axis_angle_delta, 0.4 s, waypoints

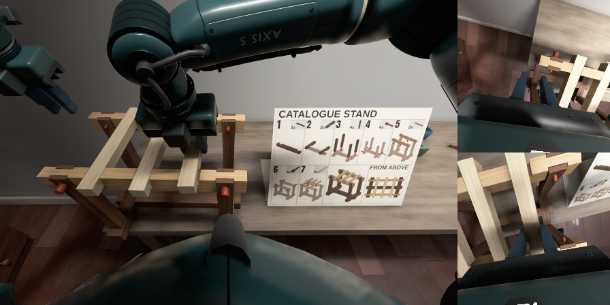R 366 68 1088, 25 -7 -96, -3 -100 6, 28. L 445 350 1127, 26 -1 -97, 0 -100 0, 26. Base. Head 0 48. Camera 108 0 1357, 67 0 -74, 0 -100 0

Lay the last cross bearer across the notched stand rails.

right position: -0.1 -0.3 -0.5; rotation: 1.00 -0.02 0.00 14.8; gripper: 0.0
left position: 0.1 0.0 0.0; gripper: 2.7
base: 0.0 0.0 0.0
head: -0.1 -0.1
